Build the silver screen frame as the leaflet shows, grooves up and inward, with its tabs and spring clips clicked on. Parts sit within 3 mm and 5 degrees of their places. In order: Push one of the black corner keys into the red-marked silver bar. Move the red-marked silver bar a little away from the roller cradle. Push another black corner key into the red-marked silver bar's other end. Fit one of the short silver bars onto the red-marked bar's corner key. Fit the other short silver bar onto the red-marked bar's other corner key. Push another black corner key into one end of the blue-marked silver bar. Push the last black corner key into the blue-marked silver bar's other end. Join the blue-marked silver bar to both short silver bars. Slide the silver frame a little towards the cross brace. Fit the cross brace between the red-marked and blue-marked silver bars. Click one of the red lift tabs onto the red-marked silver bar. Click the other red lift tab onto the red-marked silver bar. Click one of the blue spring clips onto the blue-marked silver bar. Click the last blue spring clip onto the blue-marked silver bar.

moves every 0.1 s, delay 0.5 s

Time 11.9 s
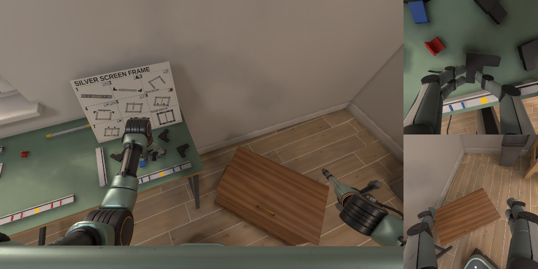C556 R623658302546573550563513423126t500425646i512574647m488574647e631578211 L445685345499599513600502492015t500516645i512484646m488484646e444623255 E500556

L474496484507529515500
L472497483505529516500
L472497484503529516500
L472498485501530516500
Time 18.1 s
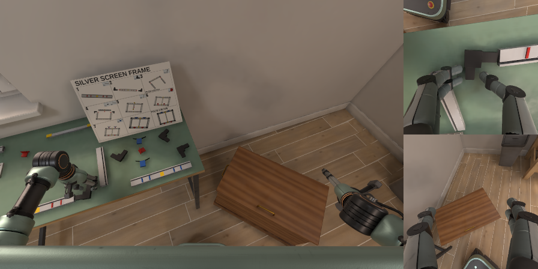C556 R623657302546573550563513423126t500425646i512574647m488574647e631578211 L383690313497600500402497483030t500524646i512477647m488477647e396611237 E500556

L500501498
hold
hold
Lt500496500i500503500m500504500
Lt500495500i500504500
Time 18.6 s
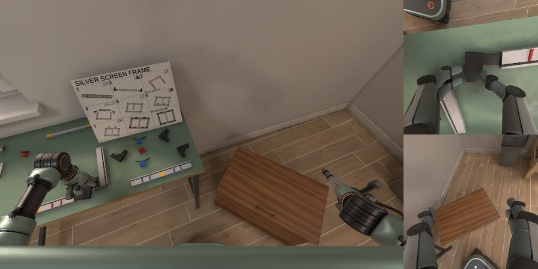C556 R623657302546573550563513423126t500425646i512574647m488574647e631578211 L383691312497600500402497483030t500524646i512477647m488477647e396611237 E500556

Lt500495500m500505500
Lt500495500i500504500m500504500
Lt500495500i500504500m500504500
Lt500495500i500504500m500504500
Lt500499500i500504500m500504500
Lt500498499i500501500m500501500
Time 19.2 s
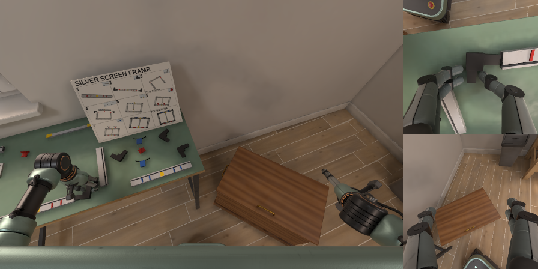C556 R623657302546573550563513423126t500425646i512574647m488574647e631578211 L383692312497600500402497483024t500521646i512480646m488480646e396611237 E500556

Lt500494498i500503499m500503499
Lt500490496i500505498m500505498
hold
Lt500491497i500507498m500507498
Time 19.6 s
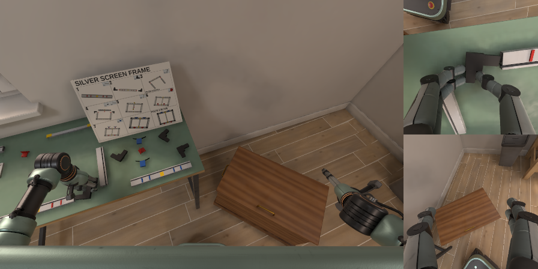C556 R623657302546573550563513423126t500425646i512574647m488574647e631578211 L383692312497600500402497483017t500517646i512482646m488483646e396611237 E500556

hold
hold
L498501499501496499500
L497500500502492498500
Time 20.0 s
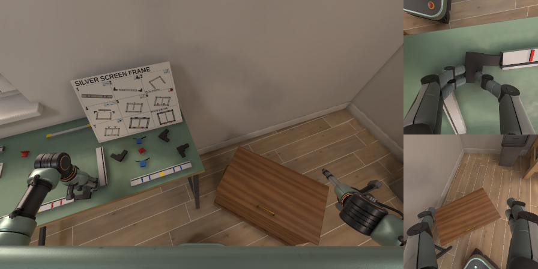C556 R623657302546573550563513423126t500425646i512574647m488574647e631578211 L383692312497600500402497483016t500516645i512483646m488484646e396611237 E500556

L497500501503490498500
L498500501504490498500
L499499500503491499500
L499500500502494499500
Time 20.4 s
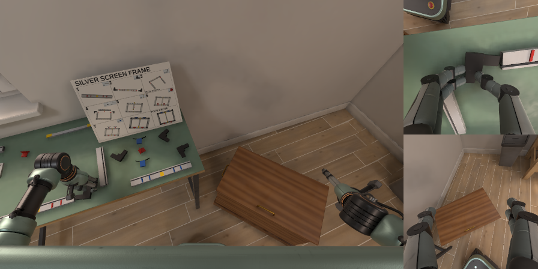C556 R623657302546573550563513423126t500425646i512574647m488574647e631578211 L383692312497600500402497482015t500516646i512483646m488484646e396611237 E500556

L499500500501497499500
hold
hold
hold
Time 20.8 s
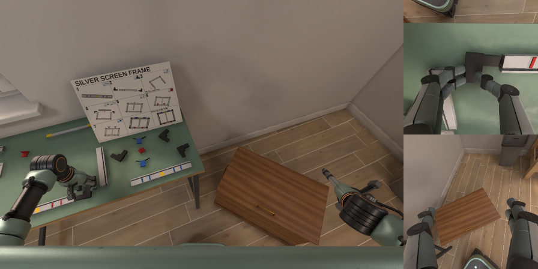C556 R623657302546573550563513423126t500425646i512574647m488574647e631578212 L383691313499600504406501467015t500515645i512483646m488484647e394610235 E500556

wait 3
L498500499
L495500499
L493501498501499500500
L492501497
L492501496500500500500
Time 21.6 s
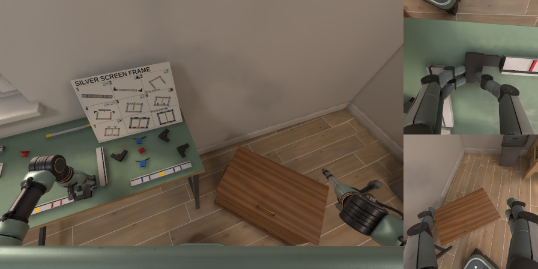C556 R623657302546573550563513423126t500425646i512574647m488574647e631578212 L382691313500600505407502465015t500515645i512483646m488484647e394610235 E500556

L494501496
hold
hold
hold
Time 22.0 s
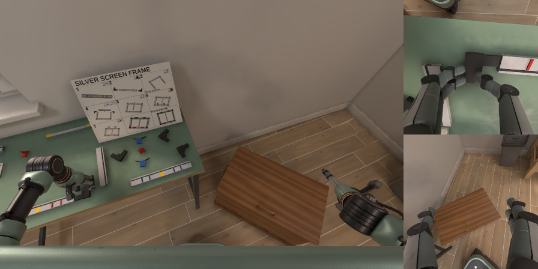C556 R623657302546573550563513423126t500425646i512574647m488574647e631578211 L380691313500600506407502464015t500515645i512483646m488484647e392609235 E500556

hold
hold
L496501497
L492501496
